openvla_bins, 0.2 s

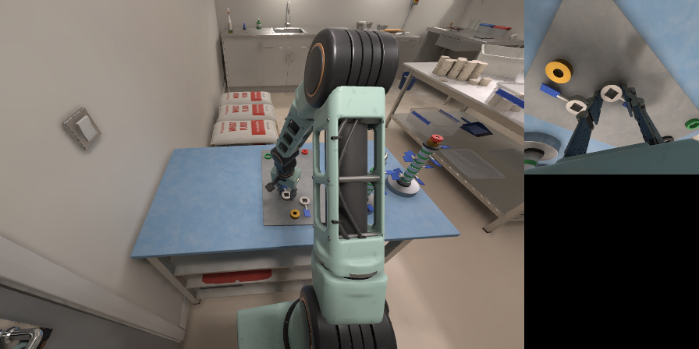R 105 82 834, 13 53 84, -85 -37 37, 41. Base. Camera 680, 0 -71 -71

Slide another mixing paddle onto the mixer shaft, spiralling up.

129 119 119 128 128 128 58 128 128 128
